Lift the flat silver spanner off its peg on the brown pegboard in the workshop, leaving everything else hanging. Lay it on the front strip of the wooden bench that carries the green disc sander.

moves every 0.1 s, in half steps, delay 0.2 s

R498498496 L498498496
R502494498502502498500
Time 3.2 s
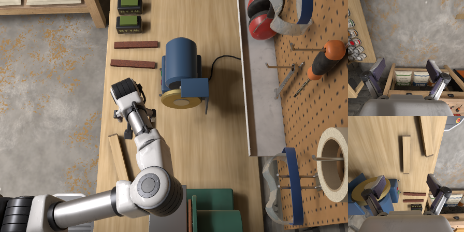C570 R457775347500600500400500500096e482698275 L270774414500600500400500500096e270683343

R506486501503506494496
R511478507505510488500
R517470513506514481492
R522462518508518475500
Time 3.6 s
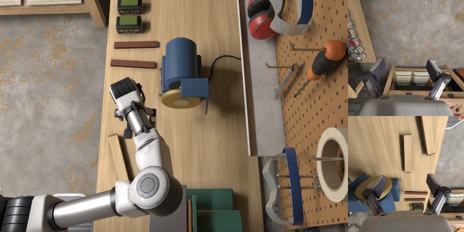C570 R458773347503600501400503503092e482697275 L270774414500600500400500500096e270683343

R526456520508522471496
R528452522510524471500 L498500498
R530452519511524471496
R532452519511524471500
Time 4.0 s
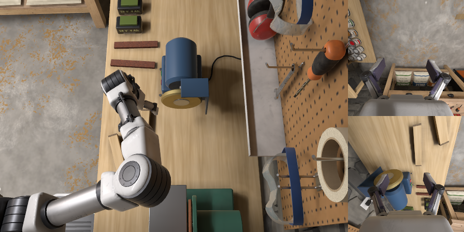C570 R464765352521598504404520517083e476684279 L270774414500600500400500500096e270683343

R534452519511524471496
R534452517513522471500
R536452517513522471496
R537454515513522471500
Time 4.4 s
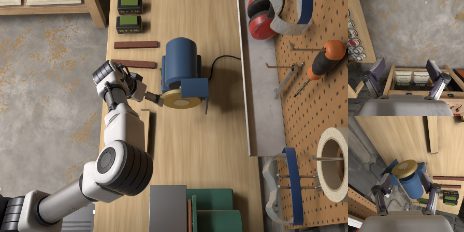C570 R471755357542590507414537536074e467673283 L270774414500600500400500500096e270683343

R539456513515522471496
R541454508515522471500
R543452506515522471495
R544450502518522472500
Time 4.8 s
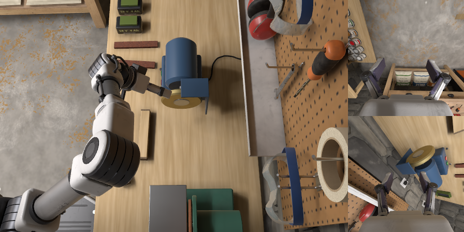C570 R479746360561579507431549553066e461668287 L270775414500600500400500500096e270683343

R544450498520520472497
R546450496520520472500
R548448494519520470496
R548448494519520470500
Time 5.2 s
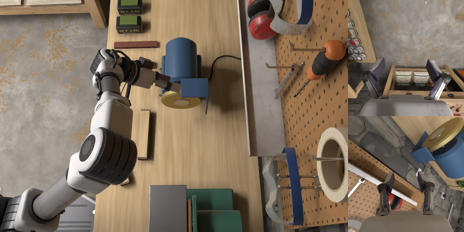C570 R489736361577564505451553569057e460667288 L270774414500600500400500500096e270683343

R547448492520520472495
R547448490520520472500
R547446486522520472496
R549448484522518472500
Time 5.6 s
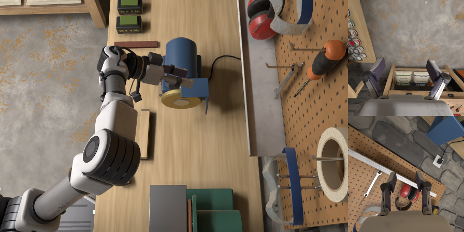C570 R500726360588547501473549582048e461668287 L270774414500600500400500500096e270683343

R549448484522518472500
R551448482521518470500
R550450480523518470500
R552450477524516472500
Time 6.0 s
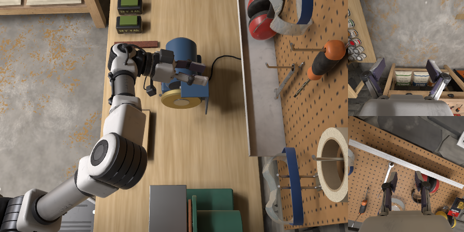C570 R511715358595530494493539592044e464671286 L270774414500600500400500500096e270683343

R552452477524516472500
R554454473524516472500
R554458471524514472500
R552464471522512474500
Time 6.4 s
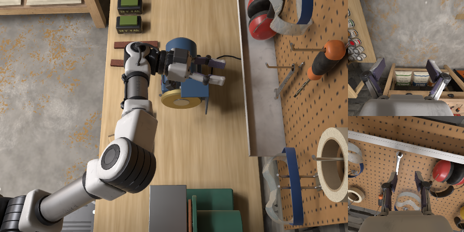C570 R523705354598512486512522597044e468676285 L270774414500600500400500500096e270683343

R546472476518510478500
R534480481513508483500
R523486486509506487500
R511492489505502493500
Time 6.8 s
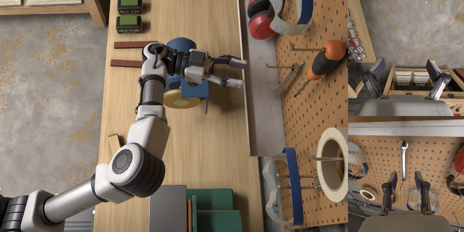C570 R534699349597498478522504597044e472681284 L270774414500600500400500500096e270683343

hold
R497496494502500498500
R498496496
R498498496500500500500
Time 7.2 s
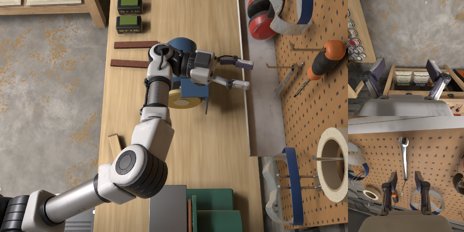C570 R537698347597495476524500597044e474683283 L270774414500600500400500500096e270683343

hold
R498498496500500500488
R506498495
R517502492
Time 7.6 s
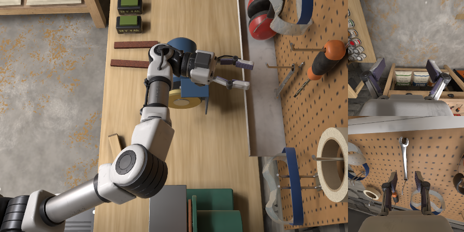C570 R537698347597494476524500597044e474683283 L270774414500600500400500500096e270683343

R533508489
R549514486500500502500
R555514481
R552512479500498502500
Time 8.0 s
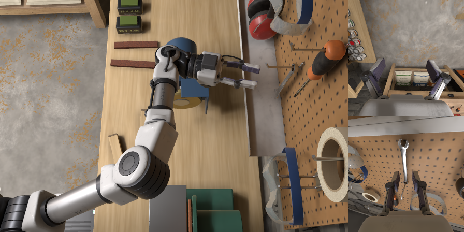C570 R543699346597495475525500597032e475686283 L270774414500600500400500500096e270683343

R544506480
R532502481500498502500
R521500486500498502500
R513500489
